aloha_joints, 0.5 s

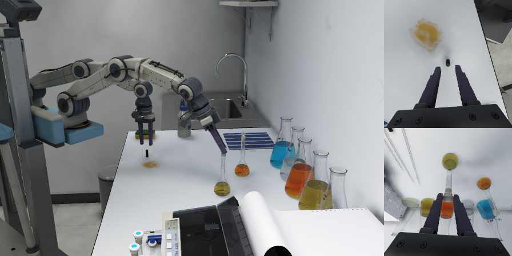R joints 79 54 52 17 50 -37, 461 -839 183, 30 -36 -88, 77 64 0, 24. L joints -66 64 48 0 68 90, 520 -360 72, 0 0 -100, -41 91 0, 32. Torso joints 779. Camera -546 -1589 684, 71 63 -32, 66 -75 -1
[-1.156, 1.117, 0.834, 0.000, 1.188, 1.574, 0.41, 1.381, 0.938, 0.913, 0.295, 0.875, -0.641, 0.30, 0.779]

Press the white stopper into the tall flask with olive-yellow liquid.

[-1.156, 1.185, 0.846, 0.000, 1.108, 1.565, 0.37, 1.381, 0.941, 0.918, 0.297, 0.866, -0.644, 0.00, 0.779]
